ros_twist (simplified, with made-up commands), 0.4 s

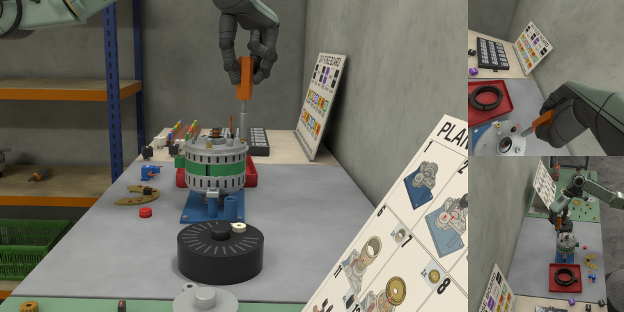R 652 -205 266, 0 0 -100, 99 17 0, 19, tips 23 37 148, 30 76 150, 7 74 149, -14 52 68. Base. Camera 238 -950 323, 45 86 -25, 89 -46 2

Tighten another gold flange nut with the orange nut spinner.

twist: {linear: {x: 0.000, y: 0.000, z: 0.000}, angular: {x: 0.00, y: 0.00, z: 0.20}}
gripper: {position: 0.004}
thumb: {thumb_x: -0.004, thumb_y: 0.000, thumb_z: -0.001}
index: {index_x: 0.000, index_y: 0.000, index_z: 0.000}
middle: {middle_x: 0.000, middle_y: 0.000, middle_z: 0.000}
ring: {ring_x: 0.000, ring_y: 0.000, ring_z: 0.000}
cmd_vel: {linear: {x: 0.000, y: 0.000}, angular: {z: 0.000}}
